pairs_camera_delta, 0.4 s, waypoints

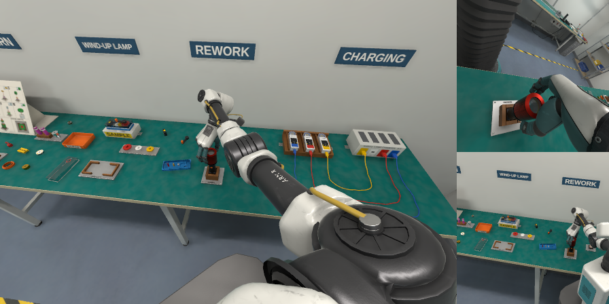R -76 13 801, 0 68 74, -62 58 -53, 63, tips 14 7 124, 24 84 125, 6 84 125, -10 41 60, -22 41 53. Base. Head -34 47. Camera 758, 0 -67 -74

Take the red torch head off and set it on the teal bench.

position x=+0 y=+0 z=+1 rotation rx=+0.2 ry=+5.6 rz=+6.1 grip=-2 thumb thumb_x=+1 thumb_y=+3 thumb_z=+0 index index_x=+0 index_y=+1 index_z=+0 middle middle_x=+0 middle_y=+1 middle_z=+0 ring ring_x=+0 ring_y=+0 ring_z=+3 little little_x=+1 little_y=-2 little_z=+6 | base forward=+0 left=+0 turn_left=+0.0
